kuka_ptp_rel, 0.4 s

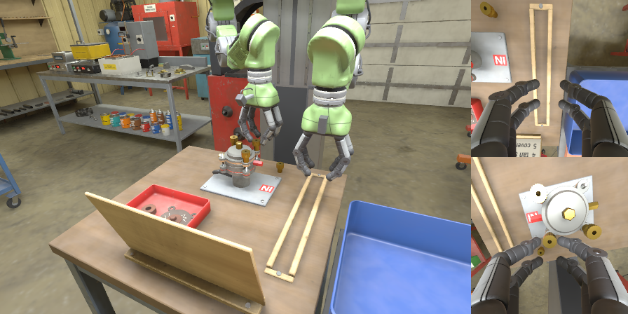R joints -41 -34 86 55 128 138 -91, 358 40 958, 0 0 -100, -18 -98 0, 25, tips 18 -20 147, 18 20 147, -18 19 146, -18 -19 146. L joints 4 -21 62 74 116 153 22, 450 221 946, 0 -1 -100, 0 100 -1, 31, tips 19 24 146, 18 -24 146, -18 -24 147, -18 24 146. Torso joints 777. Base. Camera 973 296 1251, -77 -42 -47, -45 89 -5

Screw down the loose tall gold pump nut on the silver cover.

R: PTP_REL {A1 2.54, A2 -1.44, A3 0.12, A4 1.45, A5 0.13, A6 0.27, A7 -52.80}
L: PTP_REL {A1 0.01, A2 -0.01, A3 0.07, A4 -0.04, A5 -0.04, A6 0.05, A7 -0.06}
